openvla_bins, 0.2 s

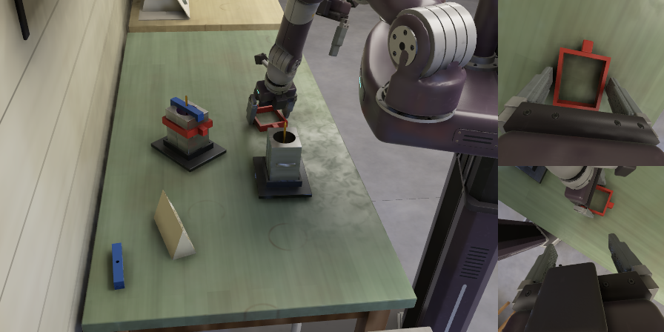R 177 -312 1384, -28 91 31, -76 -40 51, 93. L 52 -138 1444, -15 54 83, 94 -19 30, 94. Base. Camera 767, 3 -80 -60

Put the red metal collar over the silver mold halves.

128 128 128 128 128 128 252 128 128 128 128 128 128 200 128 128 128
